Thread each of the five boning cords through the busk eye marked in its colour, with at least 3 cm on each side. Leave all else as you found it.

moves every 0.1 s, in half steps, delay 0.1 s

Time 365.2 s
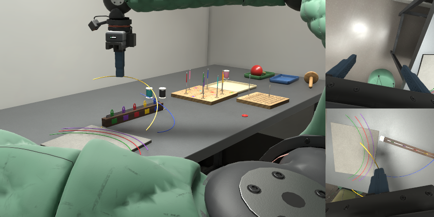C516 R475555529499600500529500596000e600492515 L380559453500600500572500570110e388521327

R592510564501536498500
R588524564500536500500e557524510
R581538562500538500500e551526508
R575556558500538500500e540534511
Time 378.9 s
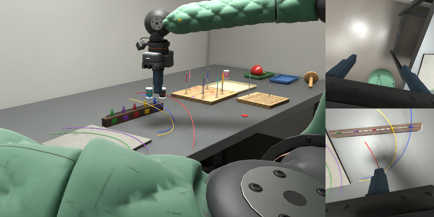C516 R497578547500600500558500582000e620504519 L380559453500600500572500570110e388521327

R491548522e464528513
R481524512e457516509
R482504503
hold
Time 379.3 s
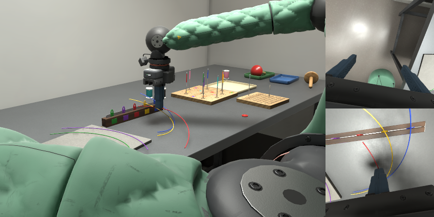C516 R495588552500600499559500581000e616507520 L380559453500600500572500569110e388521327

R499496497
L501496498
L501498498
hold
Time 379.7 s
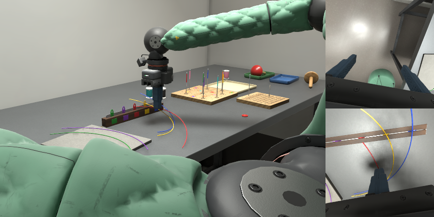C516 R495588552500600500559500581000e616507520 L380559453500600500572500570110e388521327

R499496497
R498496496
hold
R499496497
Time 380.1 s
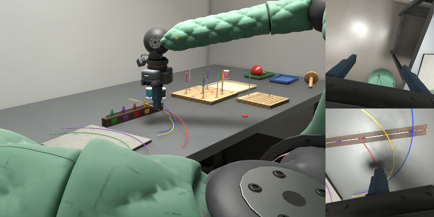C516 R494588552500600500559500581000e615507520 L380559453500600500572500570110e388521327

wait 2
R500496500
R500494504
R500494504
R497496501
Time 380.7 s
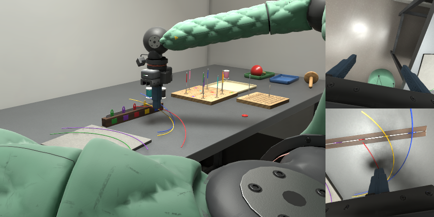C516 R494587553500600500559500581000e615507520 L380559453500600500572500570110e388521327

R496496500
R496496500
R496496500
R493496500
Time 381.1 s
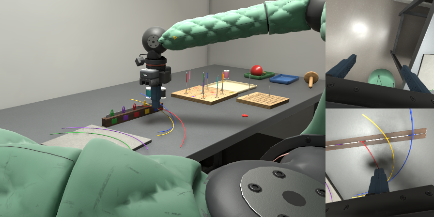C516 R493587553500600500559500581000e614507520 L380559453500600500572500570110e388521327

R490498501502498504500
R489500503506496506500
R480506506513492510500
R469508512518490516500
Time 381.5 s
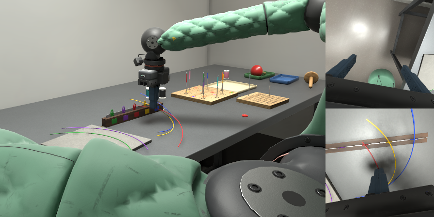C516 R490588554496600504556499583000e614507520 L380559453500600500572500570110e388521327

R463508515521488520500
R463504515521486520500
R461500513521486520500e483508504
R464496513520486517500
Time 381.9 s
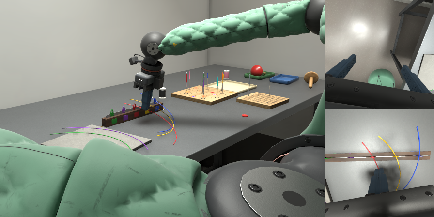C516 R482590557482597517549494587000e614509521 L380559453500600500572500570110e388521327

R474492507515490514500
R486494503509494508500
R494496501
R498496499502500501500
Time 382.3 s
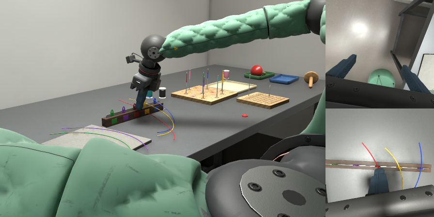C516 R479589559475594523545491589000e614509521 L380559453500600500572500570110e388521327

hold
hold
hold
R499496497500500500513
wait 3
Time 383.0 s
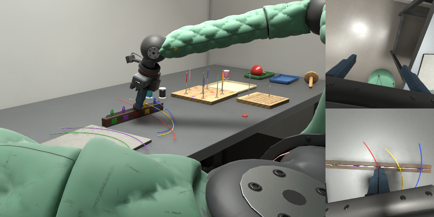C516 R478589559475594523545491589013e614509521 L380559453500600500572500570110e388521327

hold
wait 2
R505476489
R503456476
R475454454497492493500
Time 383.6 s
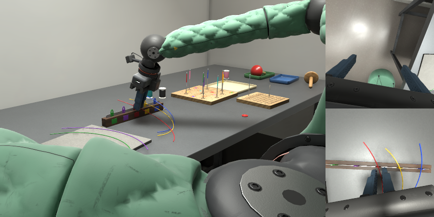C516 R479587558474594523545491589013e616507520 L380559453500600500572500569110e388521327

R442470434491482485500e412484497
R414486423488476481500e376486496
R410498425488476481500e369496494 L497500498
R410502425487476480500e364506491
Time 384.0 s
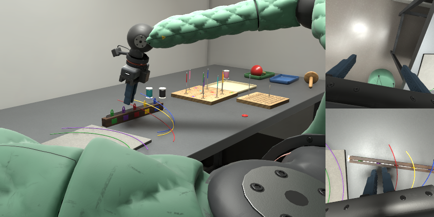C516 R466582545481597514533492594013e598503519 L380559453500600500572500569110e388521328

R412502426488476478500e363512486 L502494497
R415510428488476481500e361520482 L504496498
R420524432488478481500
R438532448491484488500
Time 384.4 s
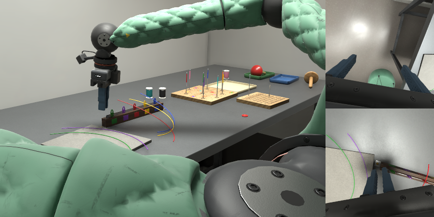C516 R446585529496600502514498599013e573505515 L380559453500600500572500569110e388521327

R461532469495492492500 L503498499
R485520486
R497506493
hold
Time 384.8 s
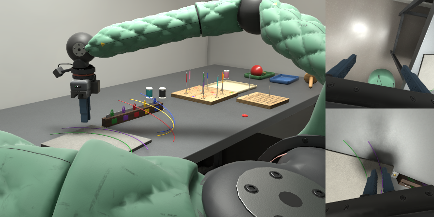C516 R441590524500600500510500599013e566507514 L380559453500600500572500570110e388521327

hold
hold
R502498501 L502498501
R503498502
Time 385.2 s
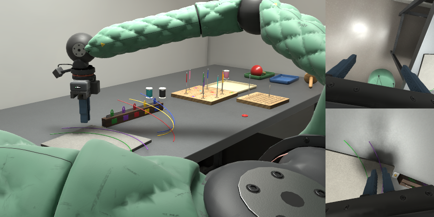C516 R441590524500600500510500599013e565507514 L380559453500600500572500570110e388521327

R505498503
hold
hold
hold
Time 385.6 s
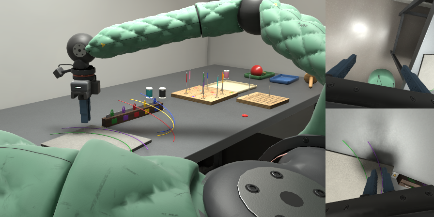C516 R441590525500600500510500599013e566508514 L380559453500600500572500569110e388521327

R502508501
R502516504
R502524504 L503496499
R503520502
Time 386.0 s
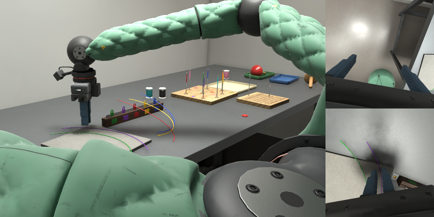C516 R441594526500600500510500599013e565509515 L380559453500600500572500570110e388521327

R503516499
R503506499
hold
R503500499500500500487
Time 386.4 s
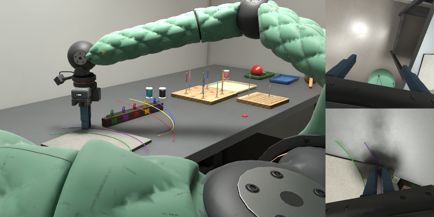C516 R441596526500600500510500599013e565510515 L380559453500600500572500570110e388521327

hold
hold
R503498499
hold
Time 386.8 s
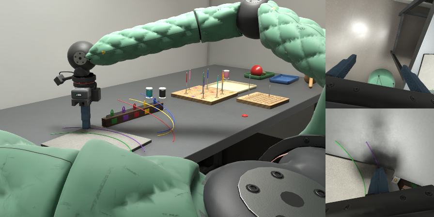C516 R441596526500600500510500599000e565511515 L380559453500600500572500570110e388521327

hold
R504476498
R504454498
R505438496e494482491
R508446495
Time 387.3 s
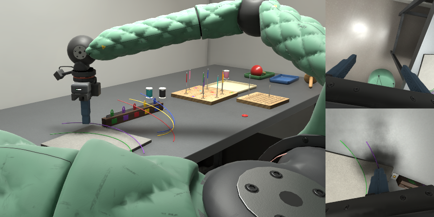C516 R441589525500600500510500599000e566507514 L380559453500600500572500570110e388521327

R507464497
R504486498
hold
hold
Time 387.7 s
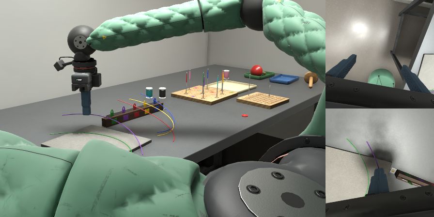C516 R442585525500600500510500599000e567505514 L380559453500600500572500570110e388521327

hold
hold
R504496498
R504496498
hold
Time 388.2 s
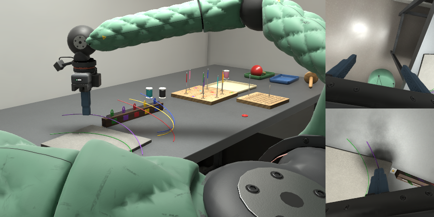C516 R442585525500600500510500599000e567505514 L380559453500600500572500570110e388521327

hold
R521496504
R542496512500502500500
R571498523499512502500
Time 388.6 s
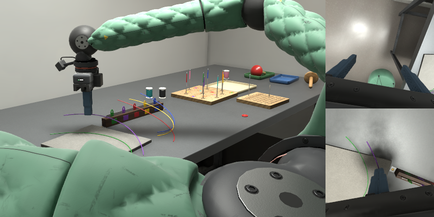C516 R446585526500600500511500599000e571505515 L380559453500600500572500569110e388521327

R591498531499522502500
R605500535500528500500e579500516
R612500536500532500500e583500514
R614498536500534500500e589504513
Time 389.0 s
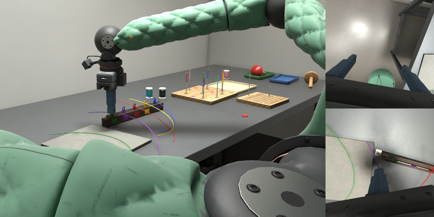C516 R468585533499600500532500595000e590503518 L380559453500600500572500570110e388521327

R613500537498534499500e587512512
R603502538498526499500e576512507
R587504538498518499500
R545504530501510498500
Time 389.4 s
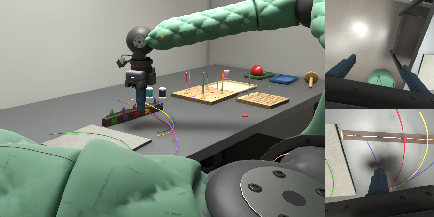C516 R488586541499600499547501588000e610504519 L380559453500600500572500570110e388521327

R503504521
R485504509 L498498496
R492500502
hold
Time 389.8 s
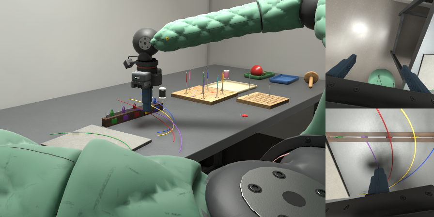C516 R486588544500600500548500588000e609505520 L380559453500600500572500569110e388521328

R504494498 L504494498
hold
hold
R497498498
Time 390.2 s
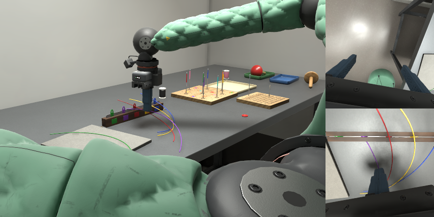C516 R487587544500600500548500588000e609505520 L380559453500600500572500570110e388521328

hold
R498496496
hold
hold
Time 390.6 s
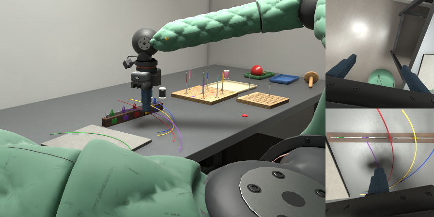C516 R486587543500600500548500588000e609505520 L380559453500600500572500570110e388521328

hold
R499496502
R496496502
R493496503
R493496500
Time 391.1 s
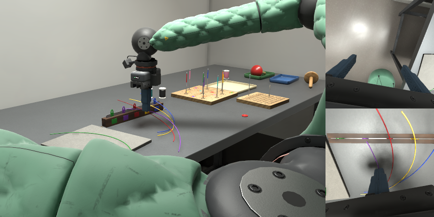C516 R485587544500600500548500588000e608505520 L380559453500600500572500570110e388521328

R494496499
R494498499
R493500500502500504500
R487502502506500506500
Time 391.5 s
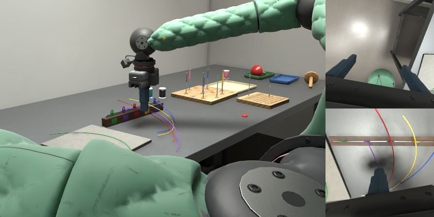C516 R484587544500600500548500588000e607505520 L380559453500600500572500569110e388521328

R478506505511498512500
R470508507516496517500
R465508511518496521500
R462504512520496522500
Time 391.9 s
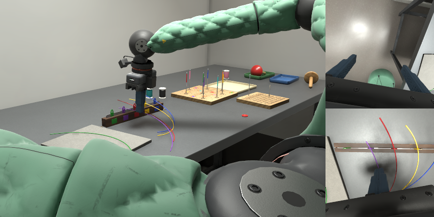C516 R479589546490599508546497589000e607506520 L380559453500600500572500570110e388521328

R464500513519498519500e480504502
R465496514519498519500e480504502
R476494509514498516500e485506502
R486496503508498510500
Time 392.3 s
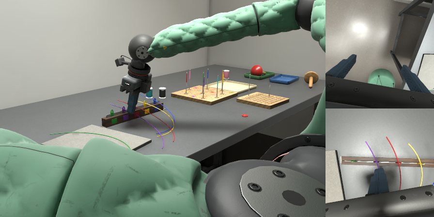C516 R471590549477595521545492589000e607506520 L380559453500600500572500570110e388521328

hold
R498496499
L499498497
hold
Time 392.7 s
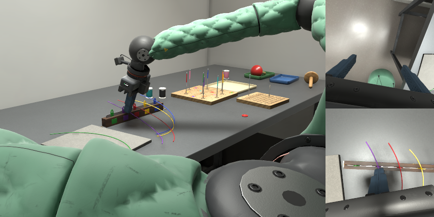C516 R470589549474594523545491589000e607506520 L380559453500600500572500569110e388521328

R501498498500500500513
hold
hold
R501496498
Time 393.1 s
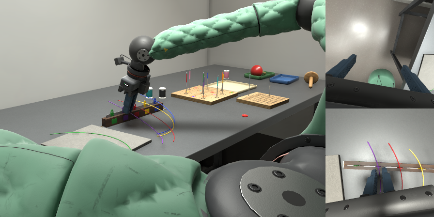C516 R470590550474594522545491589013e607506520 L380559453500600500572500570110e388521327

hold
hold
hold
R505476489
R502458478501498498500
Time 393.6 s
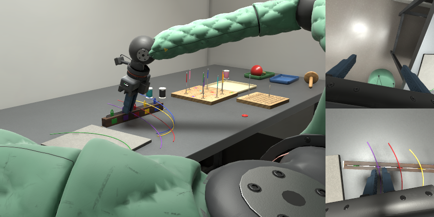C516 R470588549475594522545491589013e607505520 L380559453500600500572500570110e388521327

R477454453497488493500
R447468434492478486500
R425486423489472479500e385494492
R417498425489470479500e374498487
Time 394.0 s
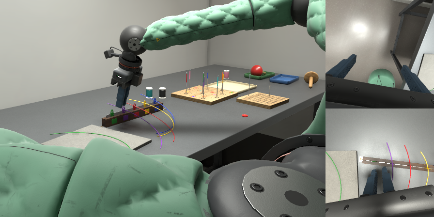C516 R462582537480597515532492594013e597502518 L380559453500600500572500570110e388521327

R415502424489470479500 L501498498
R418504423489470479500
R423510426489470479500
R429524432488472481500
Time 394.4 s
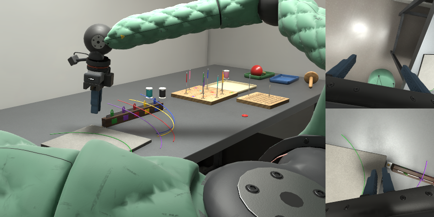C516 R443584520495600504508497600013e573503515 L380559453500600500572500569110e388521327

R445532449491480488500e399532480 L503496499
R463534468495488492500e430528485
R485518486e458524492
R499506494
